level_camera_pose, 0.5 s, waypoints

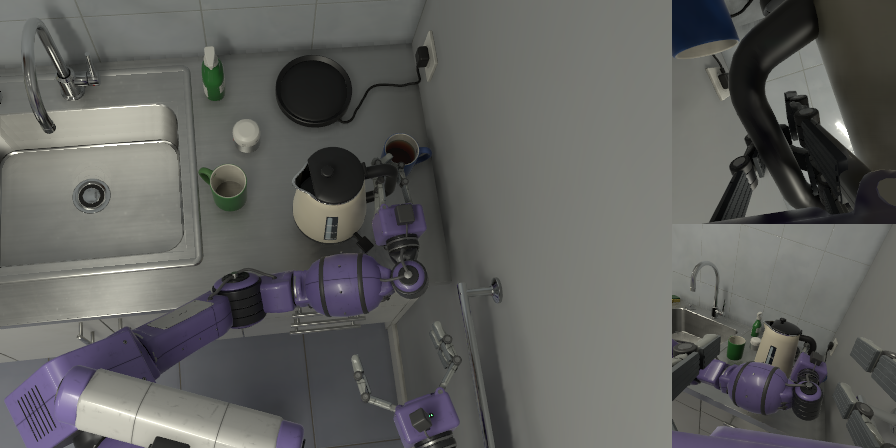R 202 1237 198, -33 11 94, 94 -8 34, 128. L 222 1419 592, -17 0 98, -98 -8 -17, 16. Camera 1621, 8 95 31, 100 -8 0
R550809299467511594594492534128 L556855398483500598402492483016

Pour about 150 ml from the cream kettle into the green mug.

L541851418467500594406501467000
